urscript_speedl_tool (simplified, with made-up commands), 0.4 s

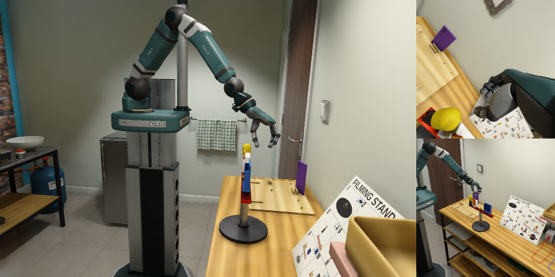R 209 218 920, -1 96 -29, 100 -2 -9, 31, tips 15 24 124, 24 70 125, 6 70 125. Base. Camera 511, 0 21 98, 100 -2 0

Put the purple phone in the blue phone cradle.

speedl(in_tool([0.164, 0.193, 0.019, -0.06, 0.10, -0.21]), a=5)
rq_move(171)
set_thumb([0.000, 0.000, 0.000])
set_index([0.000, 0.000, 0.000])
set_middle([0.000, 0.000, 0.000])
set_base([0.000, 0.000, 0.000])
